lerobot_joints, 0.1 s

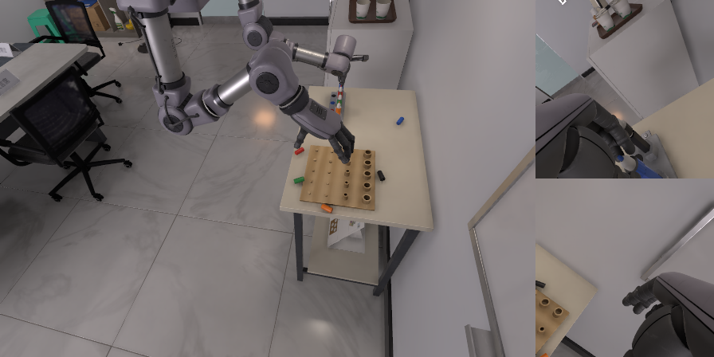R joints -11 4 136 2 -88 2, 380 -280 357, 0 0 -100, 100 0 0, 96, tips 15 -12 123, 26 105 124, 5 106 125, -16 106 122, -40 102 103. L joints 5 -2 70 -38 -82 105, 404 361 131, 1 -1 -100, 12 -99 1, 19, tips 15 -30 124, 22 -64 126, 5 -64 125, -11 -40 66, -27 -38 59. Torso joints 668. Base. Camera 414 -779 849, -22 60 -77, 97 23 -10
{"right_j1.pos": -11.1, "right_j2.pos": 3.6, "right_j3.pos": 136.3, "right_j4.pos": 2.1, "right_j5.pos": -88.2, "right_j6.pos": 2.5, "right_grip.pos": 100, "right_thumb_x.pos": 15.0, "right_thumb_y.pos": -12.1, "right_thumb_z.pos": 123.1, "right_index_x.pos": 25.9, "right_index_y.pos": 105.4, "right_index_z.pos": 124.4, "right_middle_x.pos": 5.0, "right_middle_y.pos": 106.3, "right_middle_z.pos": 125.3, "right_ring_x.pos": -16.1, "right_ring_y.pos": 106.2, "right_ring_z.pos": 121.7, "right_little_x.pos": -39.7, "right_little_y.pos": 102.0, "right_little_z.pos": 103.2, "left_j1.pos": 4.8, "left_j2.pos": -1.8, "left_j3.pos": 70.2, "left_j4.pos": -38.4, "left_j5.pos": -81.9, "left_j6.pos": 105.3, "left_grip.pos": 20, "left_thumb_x.pos": 14.5, "left_thumb_y.pos": -29.7, "left_thumb_z.pos": 124.5, "left_index_x.pos": 21.9, "left_index_y.pos": -63.5, "left_index_z.pos": 125.6, "left_middle_x.pos": 5.0, "left_middle_y.pos": -64.0, "left_middle_z.pos": 125.3, "left_ring_x.pos": -11.3, "left_ring_y.pos": -39.9, "left_ring_z.pos": 65.7, "left_little_x.pos": -27.0, "left_little_y.pos": -37.5, "left_little_z.pos": 59.2, "t1.pos": 667.8, "forward.pos": 0.0, "left.pos": 0.0, "turn_left.pos": 0.0}

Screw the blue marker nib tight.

{"right_j1.pos": -11.1, "right_j2.pos": 3.6, "right_j3.pos": 136.3, "right_j4.pos": 2.2, "right_j5.pos": -88.2, "right_j6.pos": 2.5, "right_grip.pos": 100, "right_thumb_x.pos": 15.0, "right_thumb_y.pos": -12.0, "right_thumb_z.pos": 123.1, "right_index_x.pos": 25.9, "right_index_y.pos": 105.4, "right_index_z.pos": 124.4, "right_middle_x.pos": 5.0, "right_middle_y.pos": 106.3, "right_middle_z.pos": 125.3, "right_ring_x.pos": -16.1, "right_ring_y.pos": 106.2, "right_ring_z.pos": 121.8, "right_little_x.pos": -39.7, "right_little_y.pos": 102.0, "right_little_z.pos": 103.2, "left_j1.pos": 15.3, "left_j2.pos": -0.8, "left_j3.pos": 58.0, "left_j4.pos": -29.2, "left_j5.pos": -97.2, "left_j6.pos": 130.7, "left_grip.pos": 20, "left_thumb_x.pos": 14.6, "left_thumb_y.pos": -29.8, "left_thumb_z.pos": 124.5, "left_index_x.pos": 22.2, "left_index_y.pos": -62.7, "left_index_z.pos": 125.5, "left_middle_x.pos": 5.0, "left_middle_y.pos": -64.5, "left_middle_z.pos": 125.4, "left_ring_x.pos": -11.4, "left_ring_y.pos": -39.8, "left_ring_z.pos": 65.4, "left_little_x.pos": -27.1, "left_little_y.pos": -37.4, "left_little_z.pos": 59.1, "t1.pos": 667.8, "forward.pos": 0.0, "left.pos": 0.0, "turn_left.pos": 0.0}
